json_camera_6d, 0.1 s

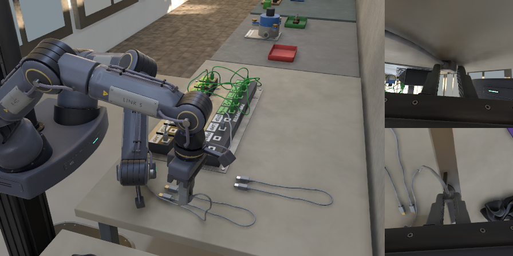R -15 156 897, -7 84 53, -40 46 -79, 15. L -170 134 1231, -9 8 99, -99 6 -9, 27. Base. Camera 754, 0 -86 -50
{"right": {"position": [-0.015, 0.156, 0.897], "rotation": [0.912, 0.274, -0.307, -0.404, 0.465, -0.788], "gripper": 0.015}, "left": {"position": [-0.170, 0.134, 1.231], "rotation": [0.063, 0.995, -0.077, -0.994, 0.055, -0.093], "gripper": 0.027}, "base": [0.000, 0.000, 0.000]}

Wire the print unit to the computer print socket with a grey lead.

{"right": {"position": [-0.015, 0.156, 0.896], "rotation": [0.912, 0.273, -0.307, -0.405, 0.464, -0.788], "gripper": 0.000}, "left": {"position": [-0.168, 0.136, 1.229], "rotation": [0.117, 0.991, -0.069, -0.979, 0.103, -0.175], "gripper": 0.027}, "base": [0.000, 0.000, 0.000]}
